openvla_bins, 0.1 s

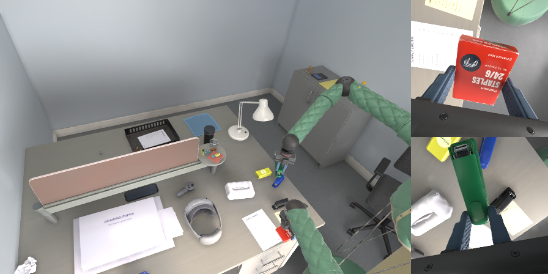R 444 191 1508, -8 78 61, 98 18 -9, 27. L 396 449 1223, 9 68 73, 41 64 -65, 70. Base. Camera 1345, 7 -73 -68

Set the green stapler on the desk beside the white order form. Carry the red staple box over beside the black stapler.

128 128 129 128 128 128 41 128 127 129 128 128 128 151 120 108 136
